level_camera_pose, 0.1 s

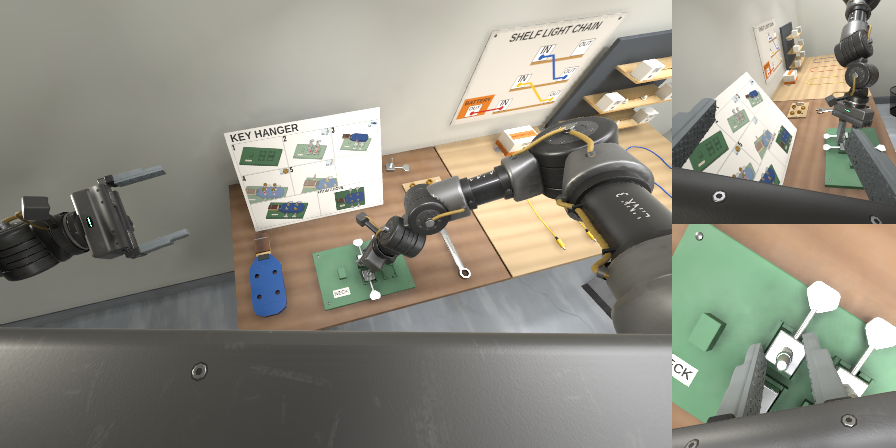R 79 700 296, -30 94 18, 51 0 86, 32. L -292 388 265, 89 7 46, 40 39 -83, 110. Base. Camera 744, 0 87 50, 100 0 0
R520675324470594518551500586032 L427597316589507546540539417110 B500500500

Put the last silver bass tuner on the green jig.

R520672324470594518551500586032
